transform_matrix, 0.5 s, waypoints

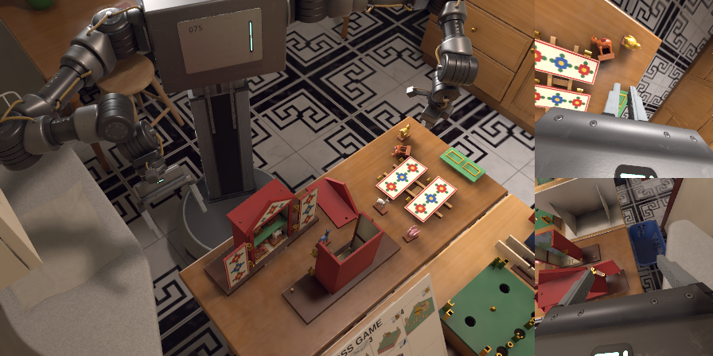R 542 -205 341, 67 24 -71, 34 -94 0, 110. L 298 606 165, -18 15 -97, -57 79 23, 15. Base. Camera 1151 -151 1314, -56 15 -82, 27 96 -1
right matrix: 0.664 0.342 0.665 0.542 0.242 -0.940 0.242 -0.205 0.708 0.000 -0.706 0.341; gripper: 0.110
left matrix: -0.800 -0.571 -0.185 0.298 -0.597 0.789 0.148 0.606 0.061 0.229 -0.972 0.165; gripper: 0.015
base: 0.000 0.000 0.000

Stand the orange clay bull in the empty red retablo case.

right matrix: 0.664 0.342 0.665 0.542 0.241 -0.940 0.242 -0.205 0.708 0.000 -0.707 0.341
left matrix: -0.672 -0.725 0.151 0.270 -0.672 0.682 0.288 0.545 -0.311 0.092 -0.946 0.101; gripper: 0.058
